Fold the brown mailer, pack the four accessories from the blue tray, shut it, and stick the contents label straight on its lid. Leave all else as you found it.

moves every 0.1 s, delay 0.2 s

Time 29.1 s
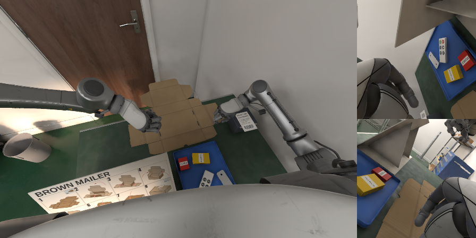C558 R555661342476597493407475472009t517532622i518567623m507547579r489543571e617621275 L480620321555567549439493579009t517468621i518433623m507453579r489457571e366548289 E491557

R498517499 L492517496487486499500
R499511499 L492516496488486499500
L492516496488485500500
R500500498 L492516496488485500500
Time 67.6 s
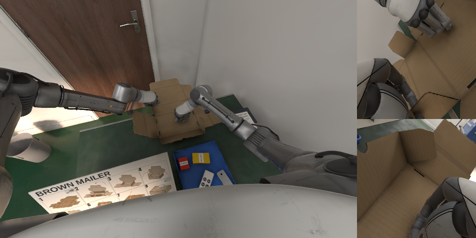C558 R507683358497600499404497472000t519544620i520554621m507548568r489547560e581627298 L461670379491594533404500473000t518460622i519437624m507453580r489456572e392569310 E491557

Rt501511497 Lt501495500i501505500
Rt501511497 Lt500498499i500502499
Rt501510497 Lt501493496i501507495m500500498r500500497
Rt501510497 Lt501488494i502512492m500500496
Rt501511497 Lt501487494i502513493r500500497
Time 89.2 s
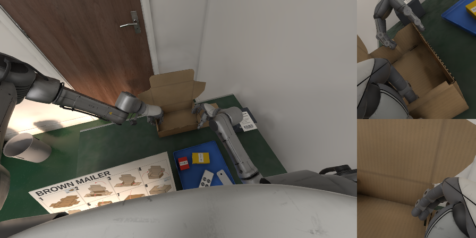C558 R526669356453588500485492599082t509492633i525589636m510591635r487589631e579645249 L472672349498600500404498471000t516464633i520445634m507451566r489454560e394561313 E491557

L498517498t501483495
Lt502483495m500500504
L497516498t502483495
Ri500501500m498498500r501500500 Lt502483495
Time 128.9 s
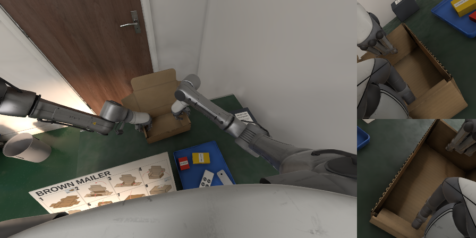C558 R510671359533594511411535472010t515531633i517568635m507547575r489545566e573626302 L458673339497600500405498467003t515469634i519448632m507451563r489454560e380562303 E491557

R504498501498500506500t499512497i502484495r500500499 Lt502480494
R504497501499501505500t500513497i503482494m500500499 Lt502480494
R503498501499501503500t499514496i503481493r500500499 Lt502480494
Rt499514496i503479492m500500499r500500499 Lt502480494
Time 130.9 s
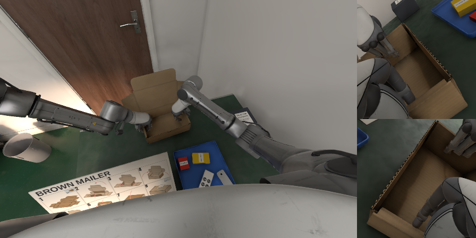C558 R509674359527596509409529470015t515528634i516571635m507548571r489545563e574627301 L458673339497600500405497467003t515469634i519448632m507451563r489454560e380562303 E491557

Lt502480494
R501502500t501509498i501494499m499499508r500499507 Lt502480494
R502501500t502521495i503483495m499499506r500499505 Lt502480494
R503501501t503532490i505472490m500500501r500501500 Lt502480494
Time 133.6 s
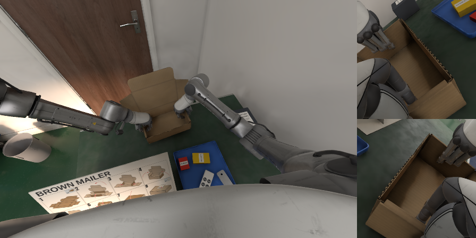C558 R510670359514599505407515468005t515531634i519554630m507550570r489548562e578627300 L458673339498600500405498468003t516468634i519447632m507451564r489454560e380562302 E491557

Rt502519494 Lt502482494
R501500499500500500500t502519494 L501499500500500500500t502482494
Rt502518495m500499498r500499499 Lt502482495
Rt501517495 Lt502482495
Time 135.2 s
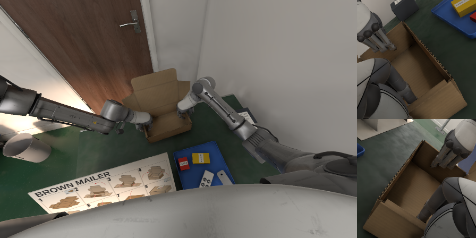C558 R511672358502600501405502470006t515530634i519554631m507552572r489547560e580628296 L458673339497600500405497468003t516468634i519447633m507450566r489454560e381561303 E491557

Rt502518495 Lt502482494
Rt502518495 Lt502482494
Rt502518495 Lt502482495
Rt502518495 Lt502482495
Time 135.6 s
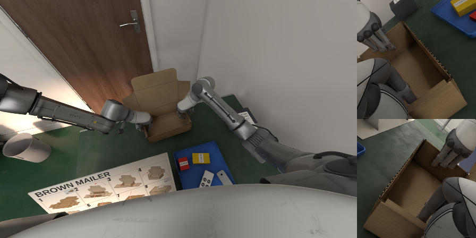C558 R511672358503600501405503470006t515531634i519554631m507552572r489547560e580628296 L458673339496600499405496468003t516468634i519447633m507450566r489454560e381560303 E491557

R501500499t502518495 Lt502482495
R501503499499501502500t502518495 Lt502482494
R501506499t502518495 Lt502482494
R501508499t502517495 Lt502481494
R501510499t502517495 Lt503481494
R501510499t502518495m500498499 Lt503481494
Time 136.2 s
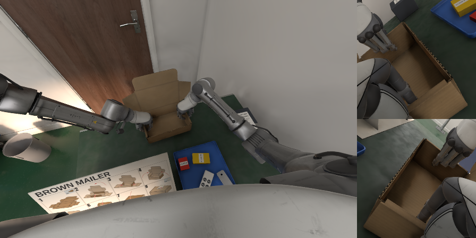C558 R511674358502600501405502470006t515531634i519554631m507552571r489547560e580629296 L458673339496600499405496468003t515468634i519447633m507450566r489454560e381560304 E491557

Rt502518495 Lt503481494
Rt502518495m500498499 Lt503481494
R501509499497501502500t502518495 Lt503481494
R502508499t502518495 L499499500500499498500t503481494
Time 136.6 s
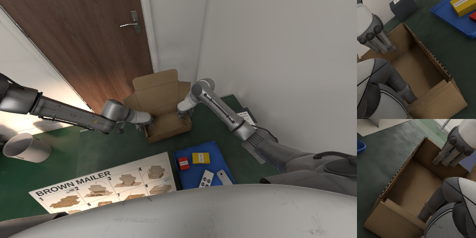C558 R511674359502600503405503470005t515531634i519554630m507551570r489547559e580629297 L458673340496600500405496468003t516468634i519447633m507450566r489454560e382560305 E491557

R504504499t502518495 L497497499500495497500t503481494
R505499499t502518495 L494496498500493497500t503481494
R506494499498502502500t502518495 L494497498500495497500t503481494
R509491500t501517495m500498499 L498499498t502484495i501512495
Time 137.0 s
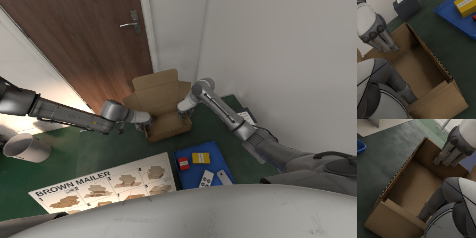C558 R511674359502600502405503470005t515531634i519554631m507552571r489547559e580629296 L458672339497600499407497464003t516467634i519446633m507449567r489454560e380561303 E491557

R516492502t501516495i500499500m500498499 L507500499i501514494
R522496504t501516495m500498499 L515500501t502487496i503516493
R527498506t501516495m500498499 L521500503501499500500
R529499507t502518495i501495499m500498499 L523501504501498500500
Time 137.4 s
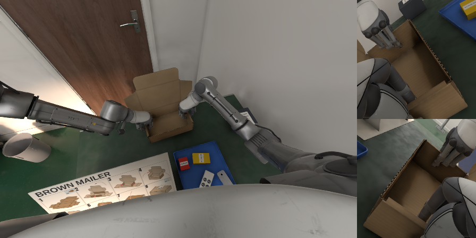C558 R515671359503600501404503471005t516532634i519555631m506553573r489547560e582628296 L460671339499600499407499462001t516463633i518443634m507450566r489454560e379562301 E491557

R527499506t502518495 L522501503
R522498505499500502500t501512497i501496499m500499500 L517501502t501492498i496512495m500501501
R514498503t500503499i500499499m500499500 L509501501t500497500i498504499m500500501
R507498501t500499500i500501500m500499500 Lt500500499i501500500
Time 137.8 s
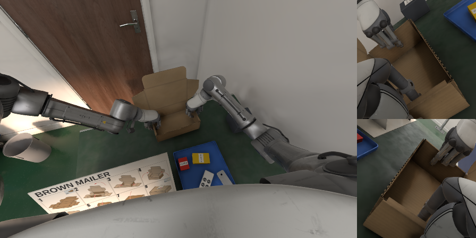C558 R524671361502600501404502471005t516534634i519555632m506554573r489547560e588626295 L470671341499600500408499460000t516463634i525443635m507450566r489454560e384565305 E491557

R503498500t500499500 L498499499t500501500i502500500
R502497500t500499500i500501500m500499499 L498499498i501500499
Rt500499499i500501499 L499499498t500502500
R502498499t499497500i499504500 Lt499504500i499496499m500501503r500501503
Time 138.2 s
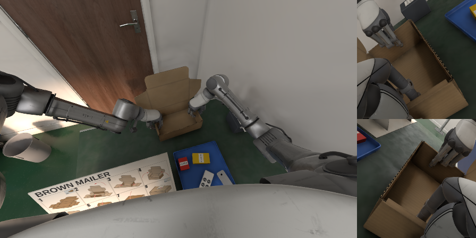C558 R527671361501600501405501470008t515531634i519556632m506554575r489547560e590626296 L471671342499600500408499460003t516464634i524439636m507450567r489454560e386566306 E491557

R502498499 L499499499t499507500i497491499m500502506r500502505
Rt500498500m500499498 Li495489499m499502509r500501506
Ri499504501m500498500r500499502 Li495492500m499504510r500501506
Ri499507502m500497502r500499505 Lt500500501i496498501m499501511r500501505
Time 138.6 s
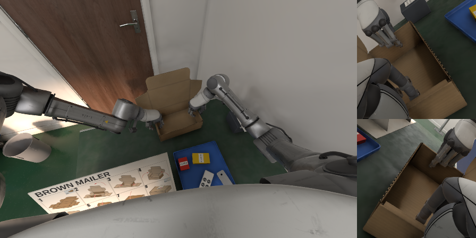C558 R527670361501600500404501471012t515529634i518559632m506554574r489547560e590625296 L471671341499600500408499461012t515470634i522432635m507451571r489456564e385566306 E491557

Rt500501500i499509502m500495505r500499506 Li497501501m500499512
R500498500i499508502m500497503r500499506 L499502500m500497511r500500502
R500493500r500499505e496494501 L500497500m500498509e504494503
R500485500i499503501m500499501r500498504e496486501 L501490500m500496508e505486503
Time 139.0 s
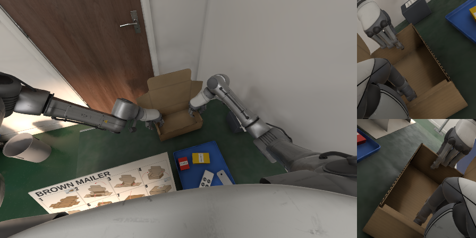C558 R527670362500600500404500471013t515529634i517567634m506549577r489545566e590625296 L471670342500600501408500461013t515471635i517427636m507455578r489457570e385565306 E491557

R500478499e498479501 L501481499m500497506e504479503
R500473498e500477502 L500473498m499500500e502473502
R500473498i500501500m500499501e499477503 L500472498m500503496e501474502
R500476499e498478503 L500476499e502477502
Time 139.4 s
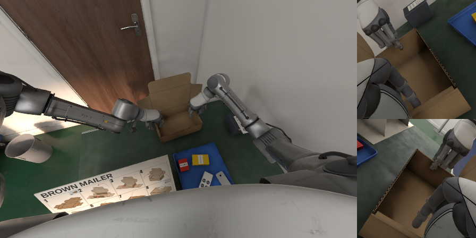C558 R527670361500600500404500471014t515529634i516571635m506548579r489543571e589627295 L471670341499600500408499460015t515471635i517428636m507452588r489456571e385566305 E491557

R500479499m500499501e498478503 L500479500m500501497e503479502
R500480499e498478502 L500480500m500500498e503480502
R500478499e498478502 L500478499e502479501
R500478499e498478502 L500478498m500500498e502478501
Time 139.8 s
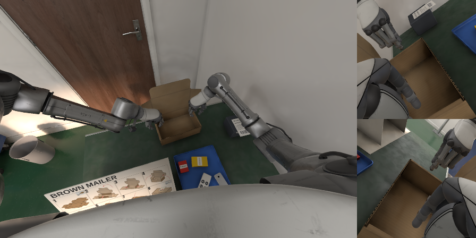C558 R527669361500600500404500471014t515529634i517571635m506547580r489543571e590627296 L471669341499600500408499460013t515471635i517428636m507454583r489456571e385565306 E491557

R500481499e498479502 L500481498e502482501
R500489499e497483501 L500489499m500499499e503489501
R500496499 Lm500499499e503496501
L500499499
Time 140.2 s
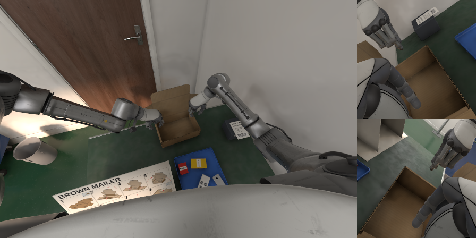C558 R527670362500600500404500471014t515529634i517571635m506547580r489543571e590627296 L471670341499600500408499460013t515471635i517428636m507454581r489456571e385565306 E491557

hold
hold
hold
R507501478500499500500t499497500i499504500 L492496498500493498500
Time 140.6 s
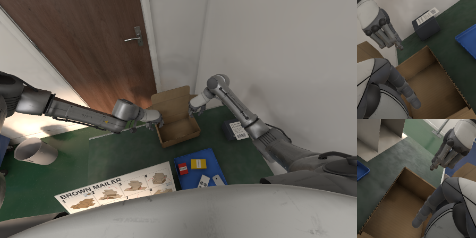C558 R527671361500600500404500471014t515529634i517571635m506547580r489543571e589626295 L471671341499600500408499460014t515471635i517428636m507453580r489456571e386566305 E491557

R514505457500498500500t499493500i500508500 L484492497500486496500
R518506448500497500500t499490500i500510500 L480490495501483495500
R518505449500497500500t499490500i500510500 L480490495501483495500
R517507450499497500500e520508461 L479492497501482495500
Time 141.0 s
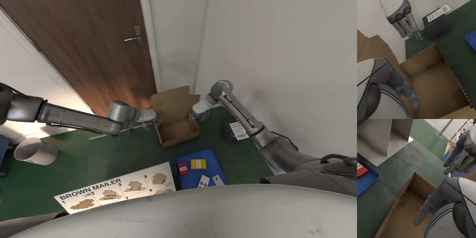C558 R531672350501600500405501469021t514524634i517577635m506547580r489543571e594628287 L467669340503600500414502449014t515471635i517428636m507453580r489456571e380568300 E491557

R517508450499497500500e519506460 L480492499501482495500
R518507451499497500500e520503459 L480492498501483495500
R518506450499497500500e520500459 L480492497501483495500
R518507450499497500500e519497459 L480492497501483495500
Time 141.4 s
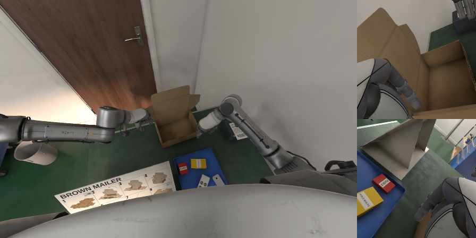C558 R538675329501600501406501465033t513517634i516585635m506547580r489543571e604632270 L458665340510599502431509428014t515471635i517428636m507453580r489456571e369576286 E491557

R517507450499496500500e518495459 L481492496501483495500
R517507450499496500500e518492458 L481492497501482495500
R517507450499497500500e517490457 L480492497501482495500
R518506451500497500500e516488457 L481491497501483495500
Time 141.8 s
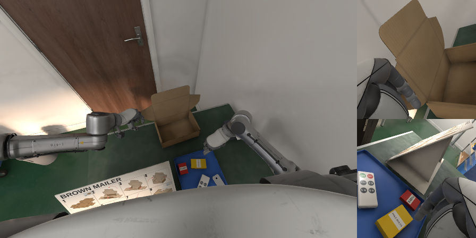C558 R546678308500600501408501460033t513516634i516585635m506547580r489543571e613630251 L450662340517598506453514413014t515471635i517428636m507453580r489456571e362581272 E491557

R518507451500497500500e515486457 L483492497501484496500
R517509452499497500500e513484458 L489495497501490497500
R516513454499497500500e509483461
R512526466e502491471 L500500500
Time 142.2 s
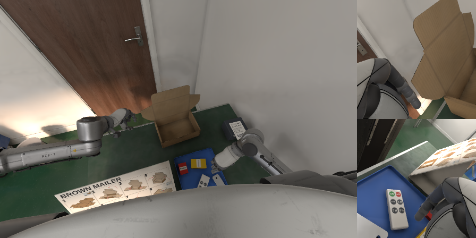C558 R553681287500600501410501456033t513516634i516585635m506547580r489543571e620625231 L442658339521597512476517404014t515471635i517428636m507453580r489456571e358585261 E491557

R507536480500499500500e495500484
R503525491e495503494
Re498501499
R500500498
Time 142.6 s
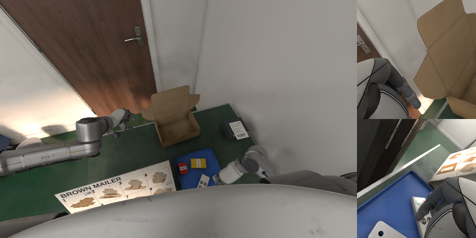C558 R557693275500600500411500454033t513516634i516585635m506547580r489543571e621621218 L442658340522597513477517404014t515471635i517428636m507453580r489456571e357586260 E491557

hold
hold
hold
hold
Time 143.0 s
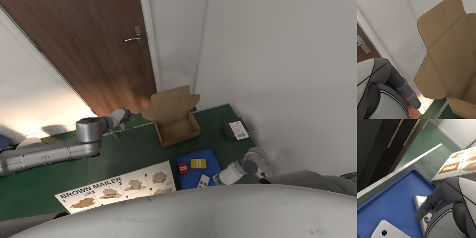C558 R557694274500600500411500454033t513516634i516585635m506547580r489543571e621621217 L442658340522597513477518404014t515471635i517428636m507453580r489456571e358586260 E491557

L501499499
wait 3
R494503496497500506500
R489508492493500512500
R488510491492500514500
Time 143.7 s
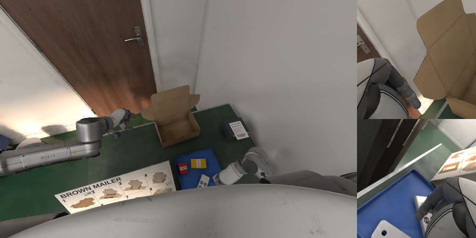C558 R557694274500600500411500454033t513516634i516585635m506547580r489543571e621621217 L442658340522597513477517404014t515471635i517428636m507453580r489456571e358586260 E491557

R489511492493500513500
R493513495496500508500
R497513497499500503500
R497508494500500501500
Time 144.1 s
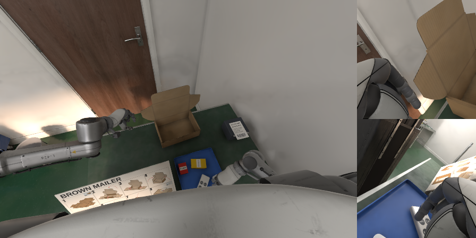C558 R551698270482598490413479455033t513516634i516585635m506547580r489543571e619623220 L442658339522597513477517404014t515471635i517428636m507453580r489456571e357586260 E491557

R496504490
R495504487e494502491
R494504486
R494504486
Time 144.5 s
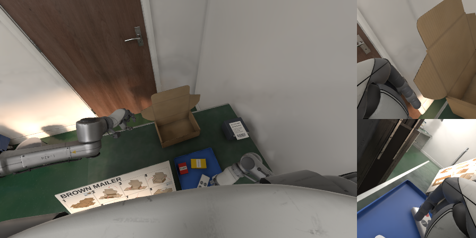C558 R550701269479597490414477455034t513516634i516585635m506547580r489543571e618624219 L442658340522597513477517404014t515471635i517428636m507453580r489456571e358586260 E491557

R495502488
R499496494499500501500
R504489503500500500500
R510488508503500495500
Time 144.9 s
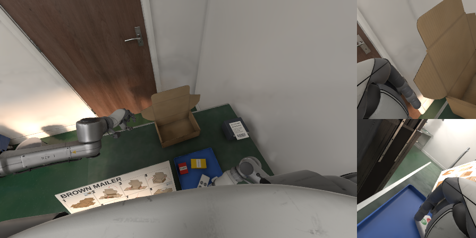C558 R547701264480597490414478455035t513515634i516585635m506547580r489543571e617624215 L442658340522597513477517404014t515471635i517428636m507453580r489456571e358586260 E491557

R513492509505500489500
R513495508507500487500
R512496507507500487500e499499496
R507497503504500492500
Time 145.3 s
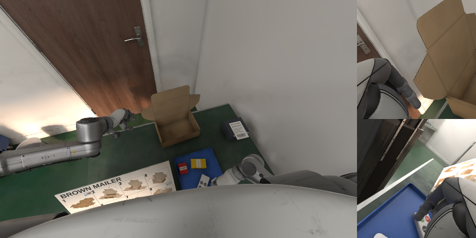C558 R551697267488599494412486454034t513516634i516585635m506547580r489543571e619622215 L442658340522597512477517404014t515471635i517428636m507453580r489456571e357586260 E491557

R502499500502500497500
hold
hold
R501511501
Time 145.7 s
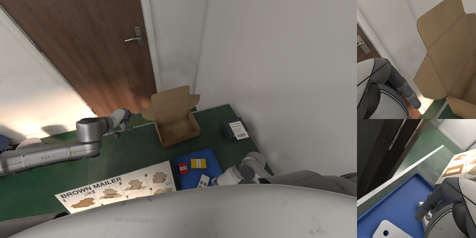C558 R555696270500600500411500453034t513516634i516585635m506547580r489543571e619622214 L442658340522597513477518404014t515471635i517428636m507453580r489456571e358586260 E491557

R502521502
R502522501
R501516500
R500509499
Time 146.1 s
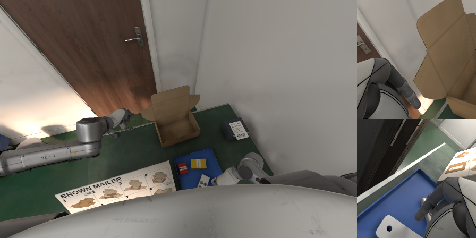C558 R555701270500600500412500453034t513516634i516585635m506547580r489543571e618623215 L442658340522597513477517404014t515471635i517428636m507453580r489456571e358586260 E491557

hold
hold
Rt501502500i500499500
Rt501506500i500495500
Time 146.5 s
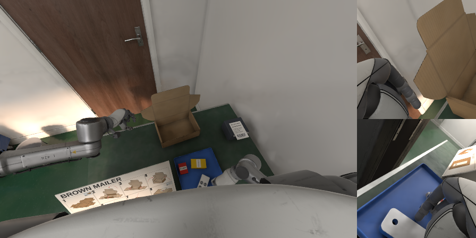C558 R555705270500600500412500453033t513516634i516585635m506547580r489543571e617624216 L442658340522597513477518404014t515471635i517428636m507453580r489456571e358586260 E491557

Rt501505500
hold
Rt501503500i500495500
hold
Rt501503500
Rt501503500i500495500
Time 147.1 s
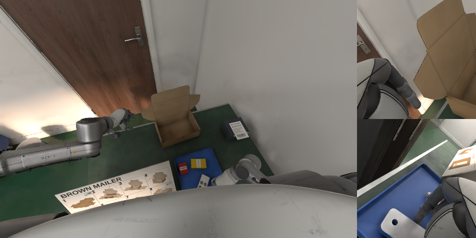C558 R555705270500600500412500453027t514521634i516581635m506547580r489543571e617624216 L442658340522597513477517404014t515471635i517428636m507453580r489456571e358586260 E491557

Rt501504500
Ri500495500
Rt500499500i500494500
Rt500503499i501495499
